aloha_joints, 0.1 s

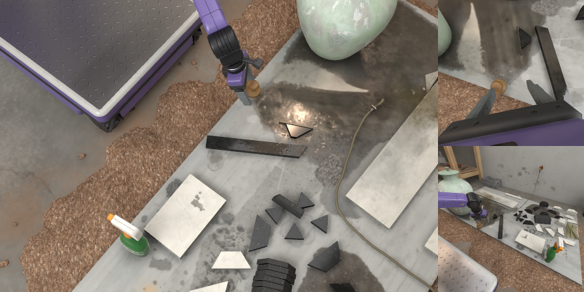R joints 79 -36 -49 98 -10 -65 -65, 655 114 141, 27 16 -95, 51 -86 0, 80. Torso joints 20. Camera 1117 -647 1731, -24 32 -92, 79 61 0
[1.373, -0.627, -0.849, 1.703, -0.180, -1.137, -1.131, 0.73, 0.020]

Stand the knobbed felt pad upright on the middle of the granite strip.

[1.370, -0.684, -0.877, 1.696, -0.315, -1.134, -1.061, 0.74, 0.021]
